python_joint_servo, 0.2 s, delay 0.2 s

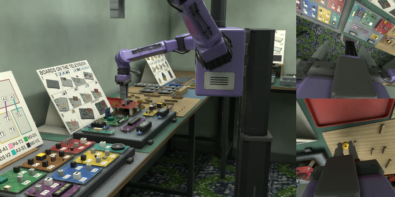R joints 86 71 80 92 -64 -92 61, 505 -418 864, 0 0 -100, -21 -98 0, 21. L joints 153 41 65 93 10 -139 102, 407 195 1287, 0 0 -100, 0 -100 0, 94. Torso joints 749. Base. Camera 133 1513 1275, 12 -97 -21, -99 -13 1
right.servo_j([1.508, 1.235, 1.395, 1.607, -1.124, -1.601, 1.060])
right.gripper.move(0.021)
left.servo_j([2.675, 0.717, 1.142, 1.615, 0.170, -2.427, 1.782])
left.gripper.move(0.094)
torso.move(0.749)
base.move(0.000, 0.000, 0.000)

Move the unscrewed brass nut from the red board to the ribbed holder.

right.servo_j([1.450, 1.202, 1.352, 1.566, -1.193, -1.470, 1.013])
right.gripper.move(0.000)
